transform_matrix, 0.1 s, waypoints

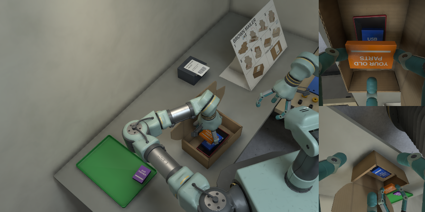R 433 -208 189, 5 34 -94, -65 72 22, 88, tips 0 -52 147, 45 26 147, -45 26 146. L 447 45 112, 8 -16 -98, 55 83 -9, 63, tips 0 44 146, 41 -24 147, -24 -14 144. Base. Camera -225 387 1208, 62 -12 -77, -28 -96 -8
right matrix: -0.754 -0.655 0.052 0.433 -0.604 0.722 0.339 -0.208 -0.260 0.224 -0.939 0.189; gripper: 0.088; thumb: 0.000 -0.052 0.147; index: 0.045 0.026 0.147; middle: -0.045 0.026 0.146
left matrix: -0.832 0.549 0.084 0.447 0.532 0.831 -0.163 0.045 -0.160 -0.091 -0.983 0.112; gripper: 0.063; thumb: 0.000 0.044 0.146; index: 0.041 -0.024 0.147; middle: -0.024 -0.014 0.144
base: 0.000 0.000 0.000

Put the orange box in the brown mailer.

right matrix: -0.754 -0.655 0.053 0.433 -0.604 0.722 0.339 -0.207 -0.260 0.224 -0.939 0.189; gripper: 0.089; index: 0.045 0.026 0.146; middle: -0.045 0.027 0.146
left matrix: -0.826 0.558 0.086 0.465 0.540 0.825 -0.168 0.014 -0.165 -0.093 -0.982 0.067; gripper: 0.048; thumb: 0.000 0.032 0.144; index: 0.030 -0.008 0.144; middle: -0.024 -0.014 0.143
